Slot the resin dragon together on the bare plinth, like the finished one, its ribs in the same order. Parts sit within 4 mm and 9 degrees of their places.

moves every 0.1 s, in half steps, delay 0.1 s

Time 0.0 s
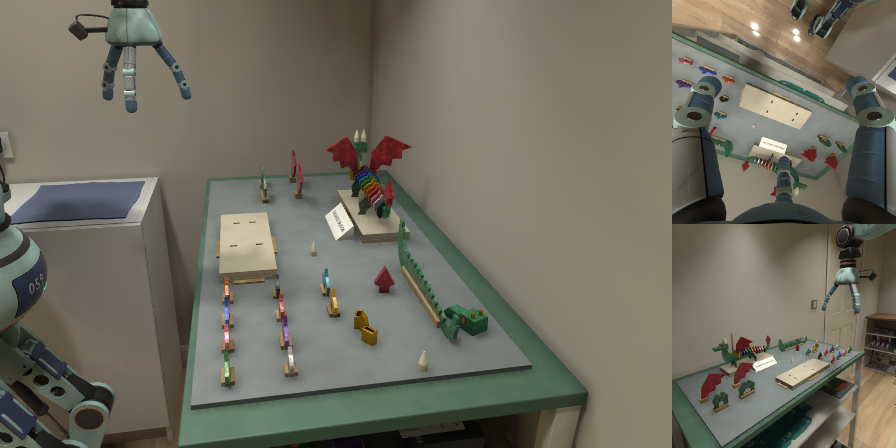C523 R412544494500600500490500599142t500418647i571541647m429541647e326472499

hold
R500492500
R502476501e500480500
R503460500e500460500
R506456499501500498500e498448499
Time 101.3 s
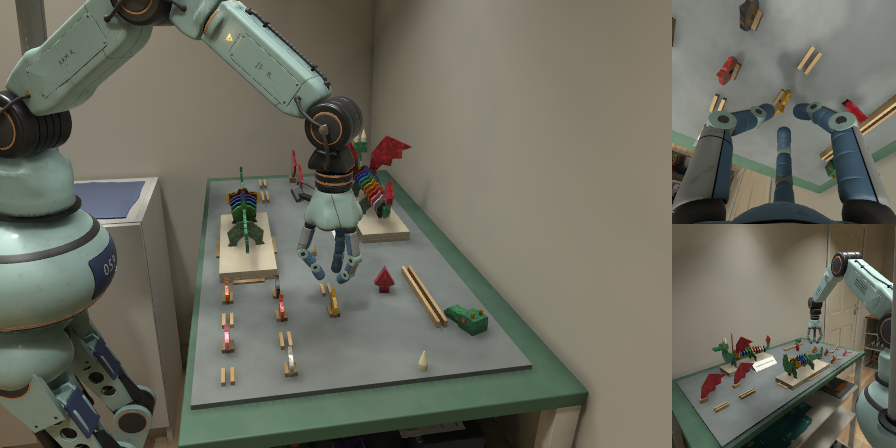C523 R499609450499600500598501522026t500479646i518511647m482511647e429499474

hold
hold
hold
hold
hold
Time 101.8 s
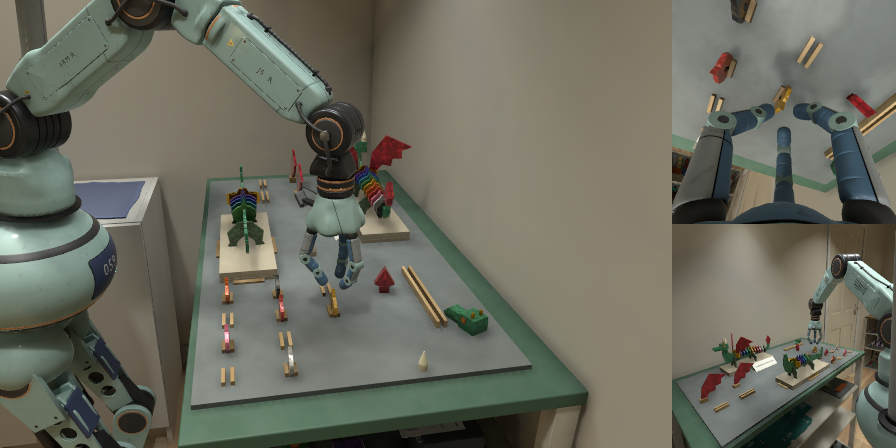C523 R500610449500600500598500519026t500479646i518511647m482511647e430501473

R500512500499502502500
R498524499500502503500
R500532500
R501534498
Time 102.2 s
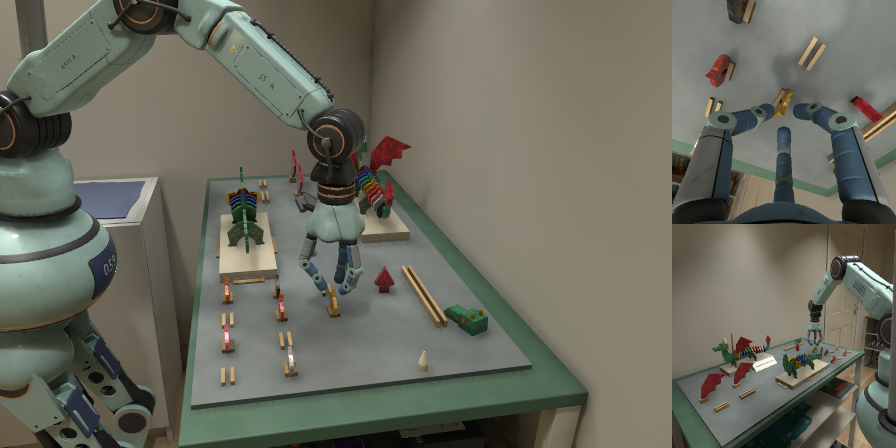C523 R499613448499600500598501518026t500479646i518511647m482511647e431503473

R500532500
R500524500
hold
R500504500
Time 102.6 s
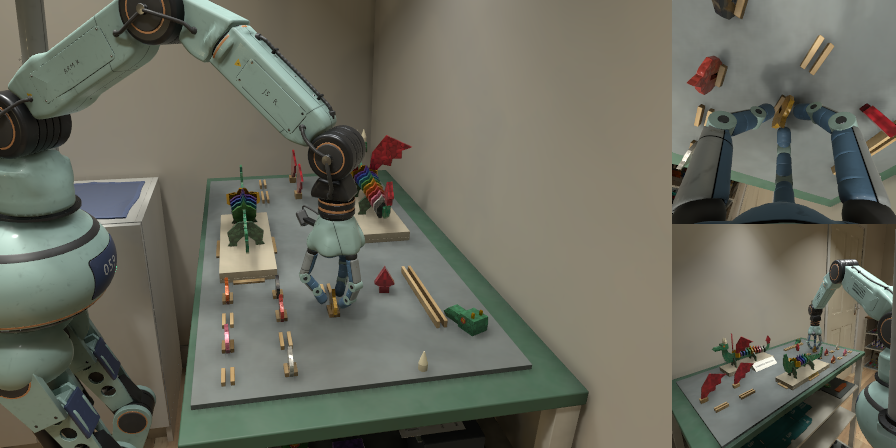C523 R499619448499600500598501518026t500479646i518511647m482511647e433506472

Rt500504500i496497500m505497500
hold
Rt500504500i495497500m505497500
Rt500504500i495497500m505497500
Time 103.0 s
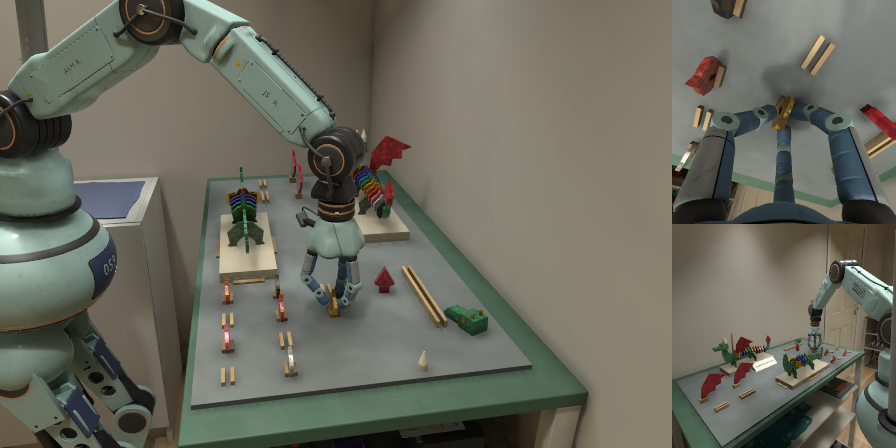C523 R499619448499600500598501518019t500482646i515508647m486508647e433506472

Rt500504500i495497500m505497500
Rt500504501i495497500m505497500
Rt500505500i495497499m505497499
Rt500500499i494497499m501499499
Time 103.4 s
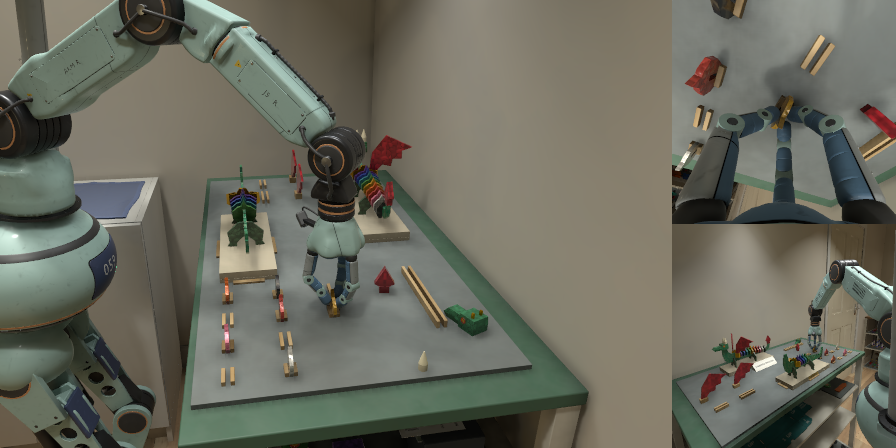C523 R499619448499600500598501518009t500486647i510506647m490506647e433506472

Rt500499499i494496499
Rt500502499i497497499m501499499
Rt500508498i495496496m507496497
Rt500513495i490493492m513493493
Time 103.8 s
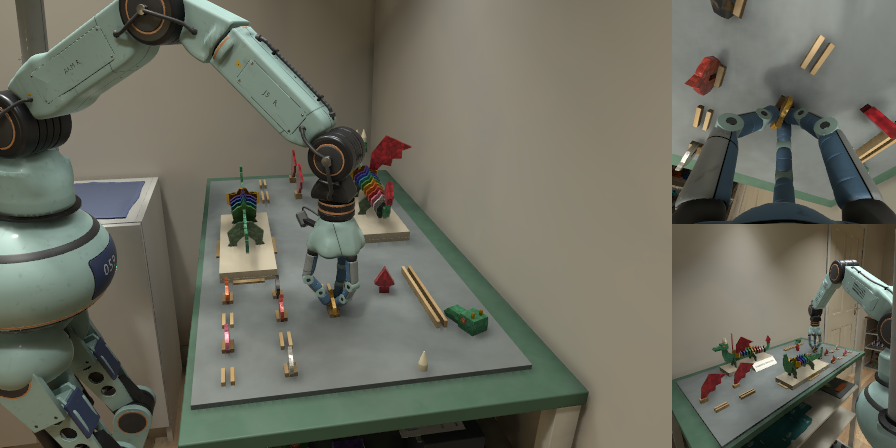C523 R499619448499600500598501518006t500485647i506505647m491505647e433506472

Rt500515493i486491489m516491490
Rt500513493m513491491
R500496500m513491491
R499482502i487491491
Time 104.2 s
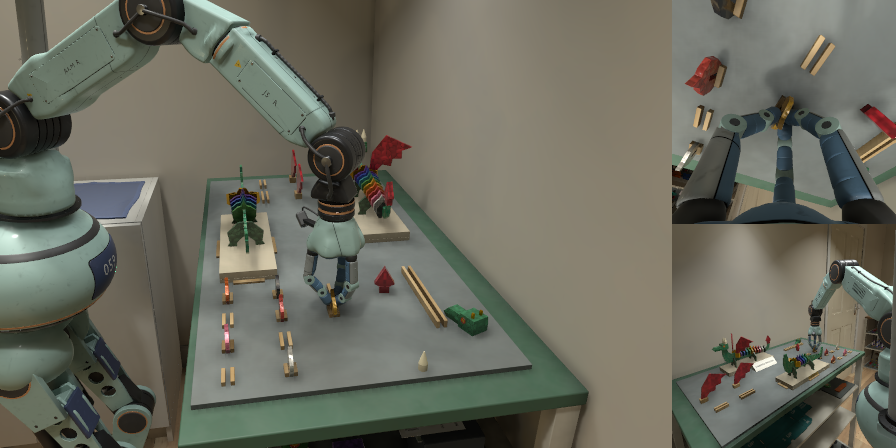C523 R499619448499600500598501518002t500488647i506505646m494505646e433506472

R496468505500496500500
R488460516500486500500
R478456526499474502500
R472452534499466502500
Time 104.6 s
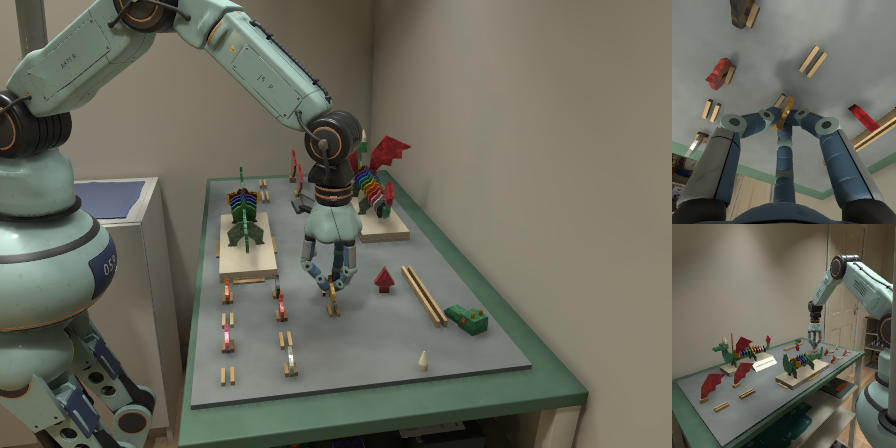C523 R498612451499600500597501525002t500488647i506505646m494505646e431502473

R470450537499464502500
R469450539500464503500
R468450541500462503500
R468454541499462502500
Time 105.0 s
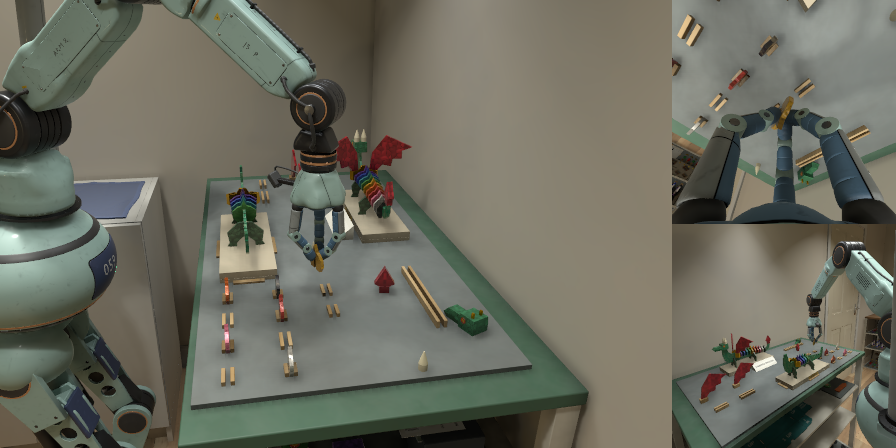C523 R491601459498600499586502551002t500488647i506505646m494505646e424492479

R466460542499464502500
R464468545499464502500
R463474547500462503500
R460482550502462501500
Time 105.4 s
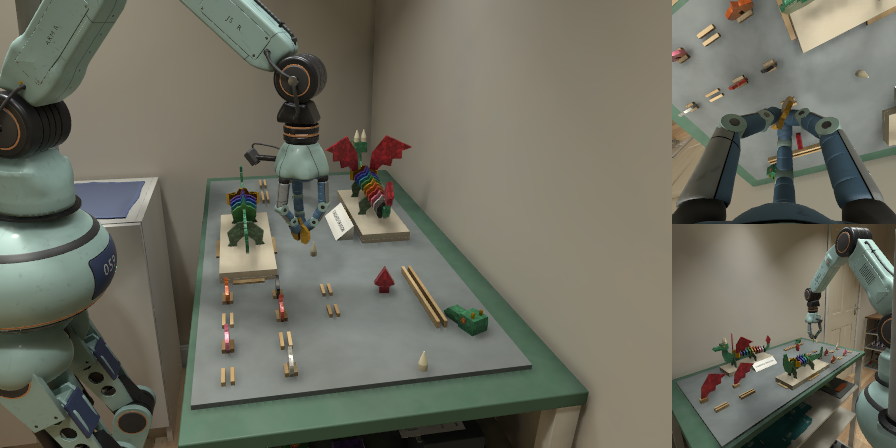C523 R483593468498600498569503573002t500488647i506505646m494505646e415483485

R459488552500464500500
R457492555499462502500
R456498557499462502500
R456502557499462502500
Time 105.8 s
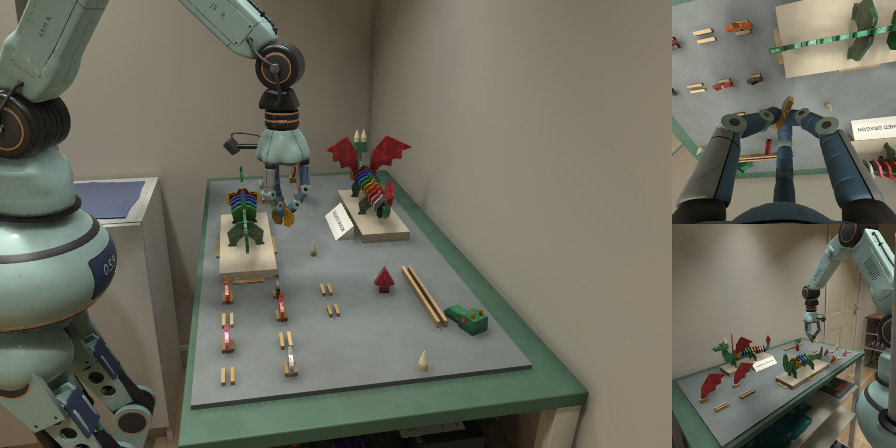C523 R474591480499600497545503589002t500488647i506505646m494505646e407476490

R454502556499464502500
R456504557500464500500
R456506557500462500500
R454508556499462502500
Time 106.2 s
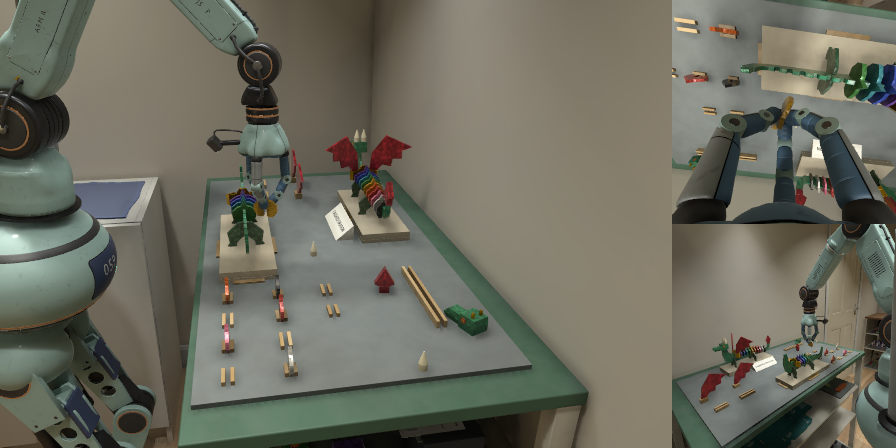C523 R465592492500600496518504598002t500488647i506505646m494505646e400472495

R457510555499464502500
R458510554500466500500
R463510547500468500500
R471508536502476501500
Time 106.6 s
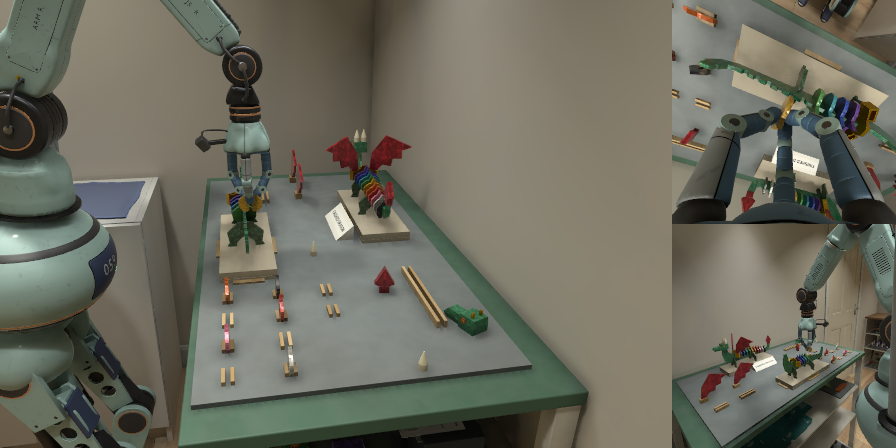C523 R455594504501600495492505599002t500488647i506505646m494505646e395469499

R482504524502484501500
R490502510
hold
R500500500
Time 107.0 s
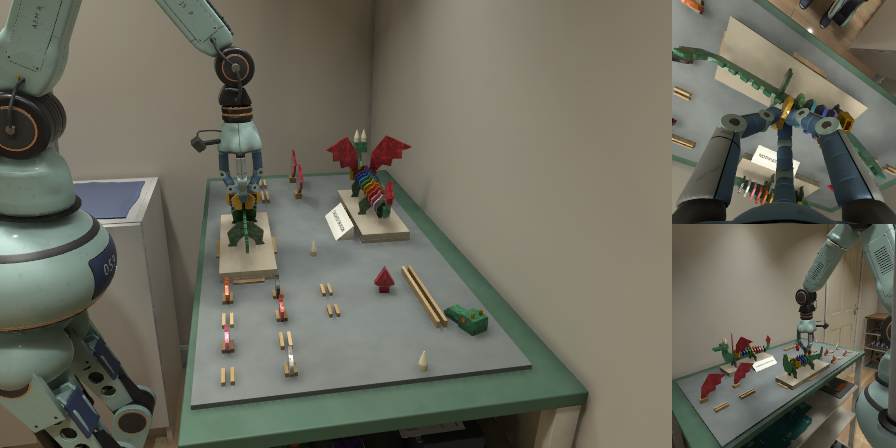C523 R452595508501600495482505598002t500488647i506505646m494505646e393469501

hold
hold
R500506503497500498500
R499510504495500496500
R500512503496502499500
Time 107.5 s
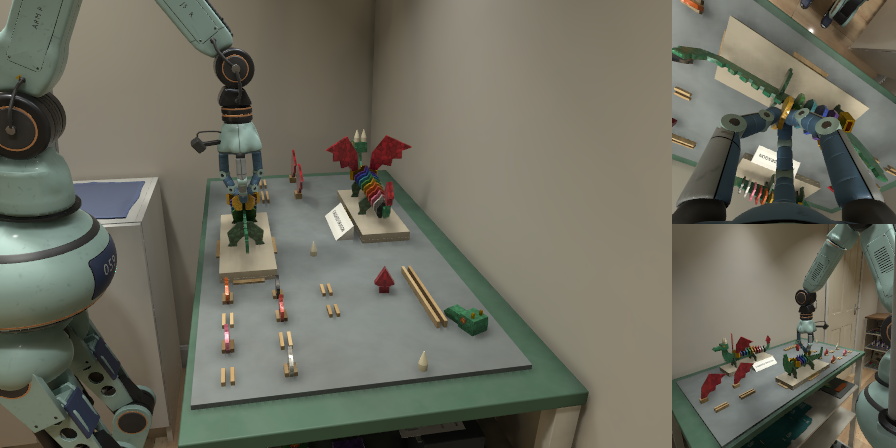C523 R452595509502600494482507598002t500488647i506505646m494505646e393469501

R500514500
R500516500
R500518500
R500518500
